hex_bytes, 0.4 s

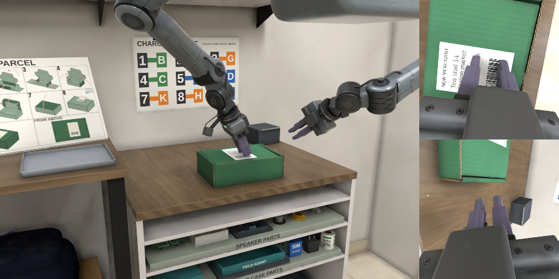R 270 263 1086, -55 61 57, -42 -79 44, 14. L 109 321 1099, 38 89 24, 34 10 -93, 28. Base. Camera 414, 0 25 97, 100 1 0

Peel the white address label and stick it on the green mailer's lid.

7FA7FE7FC8008008006C57A48614D685D80C82B46F800800800
